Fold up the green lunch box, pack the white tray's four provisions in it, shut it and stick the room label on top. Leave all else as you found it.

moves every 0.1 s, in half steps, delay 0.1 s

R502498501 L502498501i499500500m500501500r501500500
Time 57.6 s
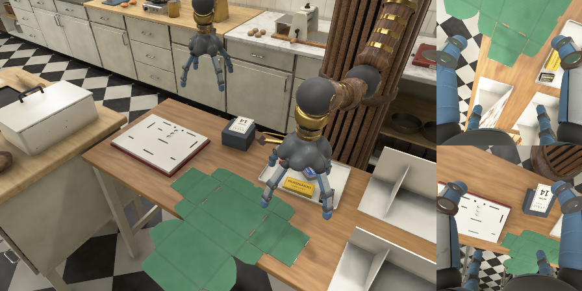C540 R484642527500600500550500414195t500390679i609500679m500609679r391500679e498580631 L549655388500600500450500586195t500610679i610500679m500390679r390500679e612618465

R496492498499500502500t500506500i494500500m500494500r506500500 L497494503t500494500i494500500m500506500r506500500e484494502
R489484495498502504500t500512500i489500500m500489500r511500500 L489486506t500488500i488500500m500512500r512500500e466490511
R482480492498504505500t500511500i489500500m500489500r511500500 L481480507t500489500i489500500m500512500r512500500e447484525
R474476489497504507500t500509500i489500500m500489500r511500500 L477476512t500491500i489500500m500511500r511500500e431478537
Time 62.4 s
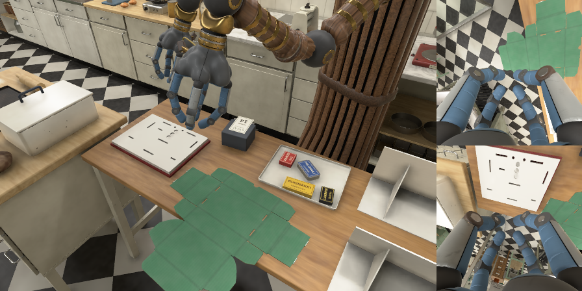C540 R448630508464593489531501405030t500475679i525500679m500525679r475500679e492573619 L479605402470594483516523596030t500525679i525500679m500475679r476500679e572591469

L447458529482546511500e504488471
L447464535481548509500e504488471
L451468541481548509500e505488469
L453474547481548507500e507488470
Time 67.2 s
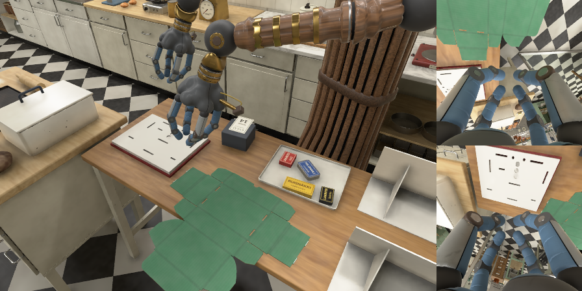C540 R448630508464593489531501405030t500475679i525500679m500525679r475500679e492573619 L474631417464593490525499403030t500525679i525500679m500475679r476500679e602544410

B502497504
B506490515
B511482528
B517474540
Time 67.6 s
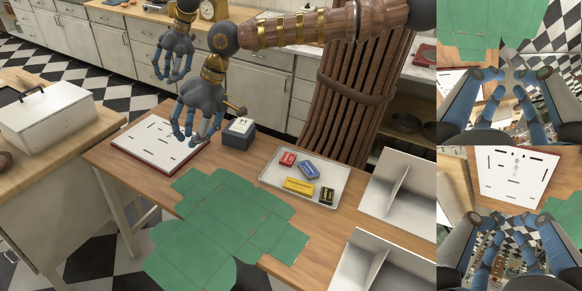C540 R448630503464593488534501406030t500475679i525500679m500525679r475500679e489573617 L477630413465593488528499404030t500525679i525500679m500475679r476500679e603544410

B522467550
B526461560
L498498504 B530457567
B532454572
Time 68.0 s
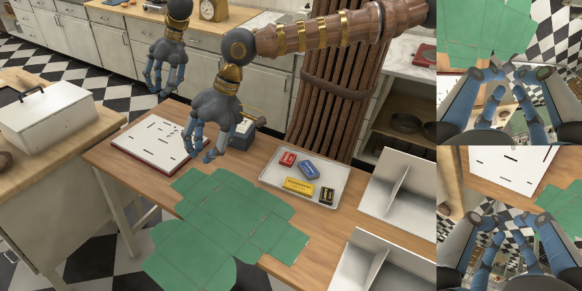C540 R444631480467593483549501413030t500475679i525500679m500525679r475500679e468573600 L487631396467593483543498410030t500525679i525500679m500475679r476500679e612544414

B533454574
B532454573
B531456570
B528459566
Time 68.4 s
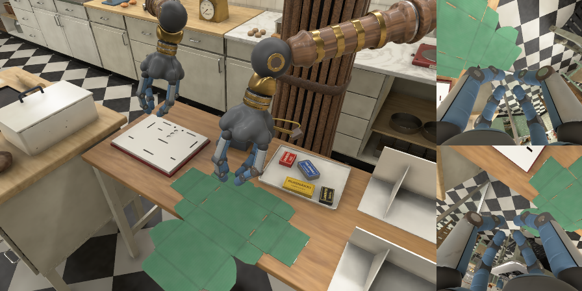C540 R445631452471593476565501424030t500475679i525500679m500525679r475500679e443573571 L504631378471593477560498420030t500525679i525500679m500475679r476500679e624544421

B525464558
B520469548
B515476537
B510484525
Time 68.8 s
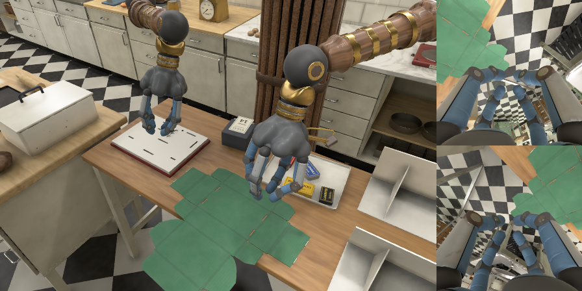C540 R451631425476593471579501438030t500475679i525500679m500525679r475500679e428573543 L524631363476593472574499433030t500525679i525500679m500475679r476500679e633544428

B505493511
hold
hold
hold
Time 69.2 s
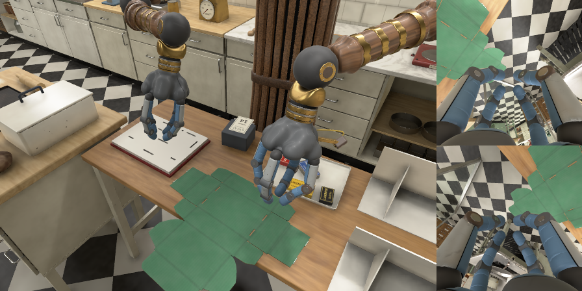C540 R453630421477593471581501441030t500475679i525500679m500525679r475500679e425573536 L527631362477593471576499435030t500525679i525500679m500475679r476500679e636544430

hold
hold
R497500501
hold
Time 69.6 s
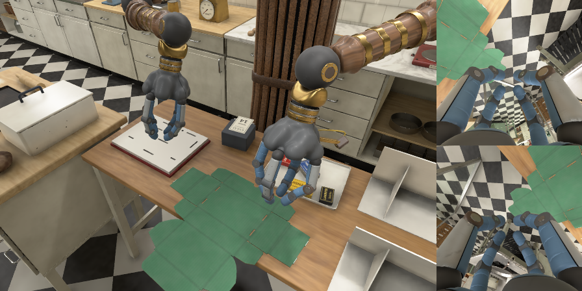C540 R454631421477593471581501441030t500475679i525500679m500525679r475500679e425573536 L528631361477593471576499436030t500525679i525500679m500475679r476500679e635544430

hold
hold
hold
R501504503 L501504503
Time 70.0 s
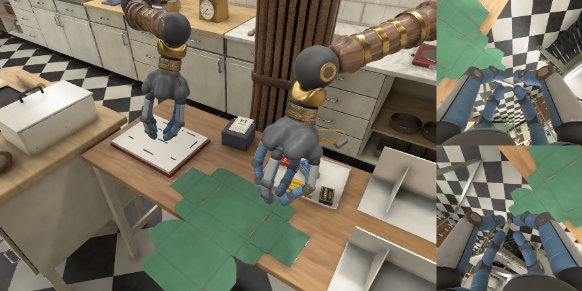C540 R453630421477593470581501441030t500475679i525500679m500525679r475500679e425573536 L528631362477593471576499436030t500525679i525500679m500475679r476500679e635544430

R499516502e503516493 L499516502e487522499
R499530502e503534493 L499530502e489538500
R501542503e505544494 L501542503e489548500
R502550501e507544494 L501550503e488550501
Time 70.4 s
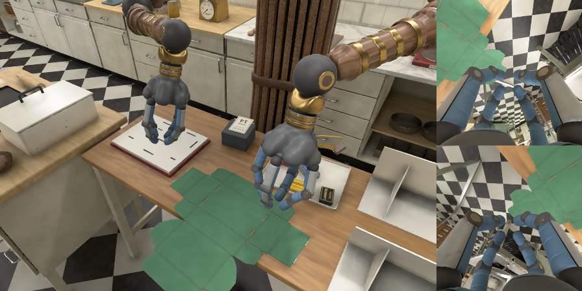C540 R453636421477593471581501441030t500475679i525500679m500525679r475500679e425577536 L528636361477593471576499436030t500525679i525500679m500475679r476500679e635548430

R501546503e504542495 L500546504e488548501
R503538503e502540495 L500538504e489544500
R503538503e503542493 L503538503e489546500
R501540503e503542493 L503538503e489546500
